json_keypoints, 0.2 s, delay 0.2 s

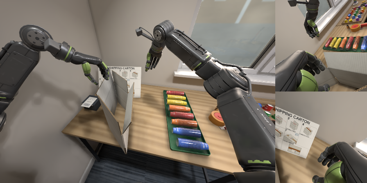R 641 -108 385, -4 26 -96, 96 -25 -11, 34, tips 15 23 124, 21 72 125, 4 71 126, -13 72 121, -28 73 110. L 490 131 402, -4 -21 -98, -58 80 -15, 34, tips 15 -23 124, 21 -71 125, 4 -71 126, -13 -72 121, -27 -74 109. Base. Head -5 38. Camera 110 -6 619, 79 -6 -61, -8 -100 0
{"right": {"points": [646.5, -139.9, 500.8, 615.4, -101.4, 388.2, 667.0, -115.0, 382.2], "thumb": [14.5, 22.6, 124.3], "index": [20.6, 71.6, 125.0], "middle": [3.8, 71.0, 125.6], "ring": [-12.8, 71.7, 121.5], "little": [-27.5, 73.4, 109.6]}, "left": {"points": [494.6, 156.3, 518.9, 474.0, 152.0, 397.8, 505.3, 109.3, 405.8], "thumb": [14.6, -22.6, 124.2], "index": [21.0, -71.1, 125.3], "middle": [3.6, -71.3, 125.7], "ring": [-12.6, -71.7, 121.4], "little": [-27.0, -73.6, 109.2]}, "base": [0.0, 0.0, 0.000], "head": [-0.082, 0.659]}

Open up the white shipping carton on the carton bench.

{"right": {"points": [633.1, -156.4, 500.9, 599.9, -117.7, 389.0, 651.7, -129.6, 382.3], "thumb": [14.7, 23.0, 124.3], "middle": [3.8, 70.5, 125.6], "ring": [-12.8, 71.8, 121.5], "little": [-27.6, 73.0, 109.7]}, "left": {"points": [516.5, 171.2, 509.5, 511.1, 187.8, 387.7, 520.4, 135.0, 392.0], "thumb": [14.8, -23.2, 124.2], "index": [21.0, -70.9, 125.3], "middle": [3.6, -70.5, 125.6], "ring": [-12.5, -71.0, 121.4], "little": [-27.1, -73.7, 109.2]}, "base": [0.0, -0.1, 0.000], "head": [-0.083, 0.659]}
